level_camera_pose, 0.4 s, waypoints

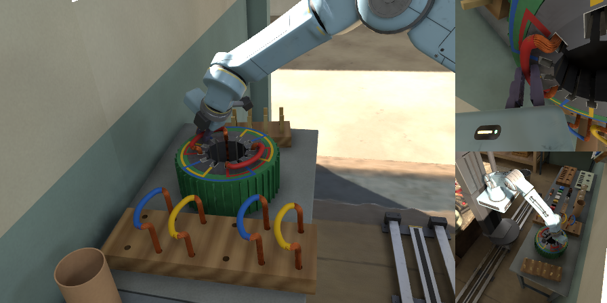R -88 445 762, -35 87 34, 63 49 -60, 11. Base. Camera 561, -4 55 84, 100 8 0
R478611440465587534563549440011 B500500500

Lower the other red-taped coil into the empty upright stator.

R478611440465587534563549440025
